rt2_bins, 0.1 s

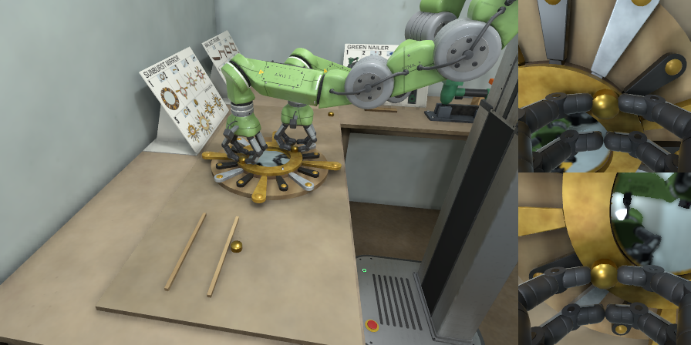R 463 -24 856, 0 -7 -100, 100 -5 0, 19, tips 19 -17 132, 18 18 131, -18 8 127, -18 -8 127. L 601 74 855, -2 -7 -100, 95 -30 0, 19, tips 19 17 131, 18 -17 131, -18 -8 127, -18 8 128. Base. Camera 420 865 1304, 15 -84 -52, -98 -17 0

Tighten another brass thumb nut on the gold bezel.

0 128 128 128 128 128 128 247 129 127 129 128 130 129 128 130 129 128 126 129 128 128 128 129 127 126 247 128 128 128 128 127 128 128 127 128 128 128 128 128 128 128
